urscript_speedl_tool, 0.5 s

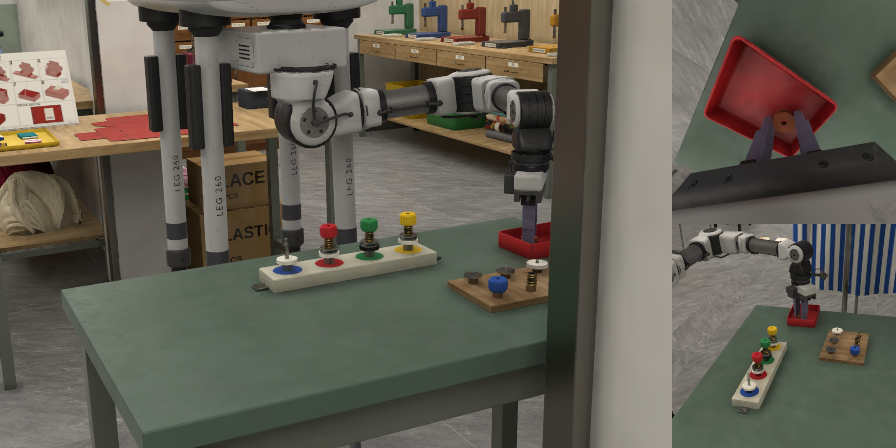R 334 472 1597, 1 100 0, -28 0 -96, 29. Base. Camera 500, -1 27 96, 100 3 0

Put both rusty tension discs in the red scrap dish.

speedl(in_tool([0.001, -0.001, 0.015, 0.00, 0.00, 0.00]), a=5)
rq_move(154)
set_base([0.000, 0.000, 0.000])
